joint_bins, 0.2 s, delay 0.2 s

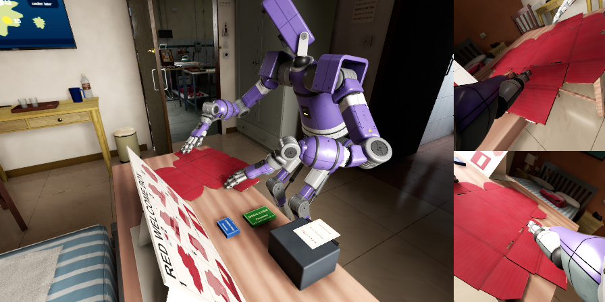R joints 54 39 -26 105 45 -65 13, 547 -177 767, 1 15 -99, 94 34 6, 29, tips 55 104 74, 27 143 98, 5 153 102, -17 145 97. L joints 41 47 -21 113 50 -58 4, 488 200 742, 3 -11 -99, -88 47 -7, 29, tips 55 -104 75, 27 -143 96, 6 -153 101, -18 -145 98. Torso joints 349. Base. Camera 906 816 1254, -41 -81 -43, -89 46 -2

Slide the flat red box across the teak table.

144 122 125 96 154 126 86 77 128 128 128 128 128 128 128 128 128 128 127 129 128 128 128 128 128 128 128 75 128 128 128 128 128 128 128 128 128 128 128 128 128 128 128 128
